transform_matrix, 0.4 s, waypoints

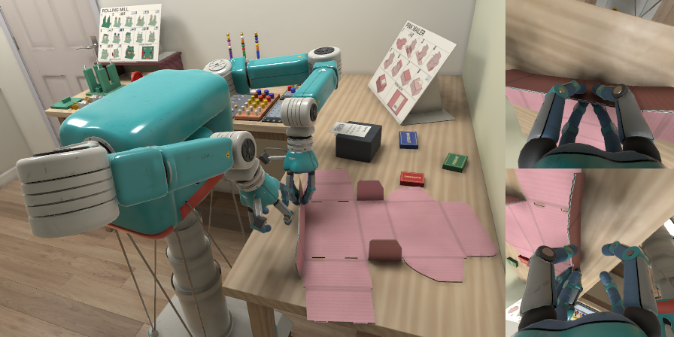R 374 -99 105, 17 35 -92, -94 33 -5, 50, tips 0 -32 123, 32 0 123, 0 32 123, -31 0 123. L 387 30 59, 7 -25 -97, -89 42 -18, 8, tips 0 14 123, 16 0 123, 0 -7 124, -8 0 124. Base. Camera 647 -653 609, -42 74 -52, 90 43 -11
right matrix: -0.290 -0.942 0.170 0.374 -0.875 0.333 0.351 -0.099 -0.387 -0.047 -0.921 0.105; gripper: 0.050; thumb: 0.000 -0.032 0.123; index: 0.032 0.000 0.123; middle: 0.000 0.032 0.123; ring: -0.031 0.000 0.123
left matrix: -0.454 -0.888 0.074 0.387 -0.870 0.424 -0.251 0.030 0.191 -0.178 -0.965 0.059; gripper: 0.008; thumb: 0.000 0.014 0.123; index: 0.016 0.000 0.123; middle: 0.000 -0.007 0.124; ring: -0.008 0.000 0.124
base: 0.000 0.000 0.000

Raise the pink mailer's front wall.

right matrix: -0.290 -0.942 0.170 0.367 -0.875 0.333 0.351 -0.099 -0.387 -0.047 -0.921 0.111; thumb: 0.000 -0.031 0.123; index: 0.031 0.000 0.123; middle: 0.000 0.031 0.123; ring: -0.032 0.000 0.123
left matrix: -0.465 -0.882 0.070 0.382 -0.864 0.436 -0.251 0.030 0.191 -0.177 -0.965 0.061; gripper: 0.000; thumb: 0.000 -0.011 0.107; index: -0.017 0.000 0.099; middle: 0.000 0.025 0.095; ring: 0.025 0.000 0.095
